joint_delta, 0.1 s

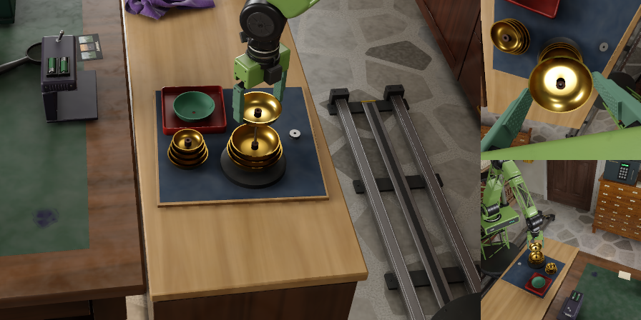R joints -5 28 114 0 38 -144, 739 57 196, 0 0 -100, -52 -86 0, 99. Torso joints 581. Camera 399 1276 1332, 20 -67 -72, -94 -34 5

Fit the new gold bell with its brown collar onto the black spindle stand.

R500502501500497500494
